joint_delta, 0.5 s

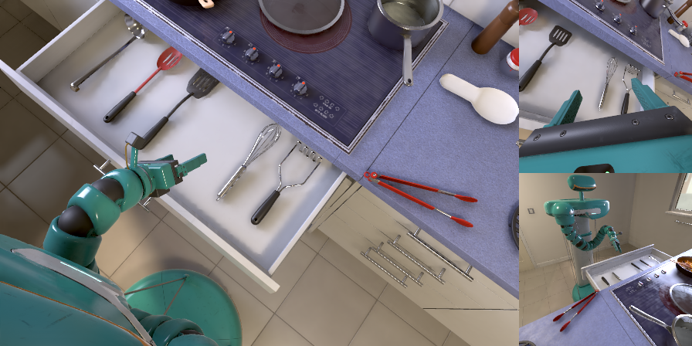R joints -78 13 -18 32 -103 -34 -30, 420 175 227, 79 -8 -60, 36 -74 57, 90. Torso joints 592. Camera 248 -109 1054, 29 15 -94, 61 -79 6

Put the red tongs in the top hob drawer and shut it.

R628516458489420503641500 T496
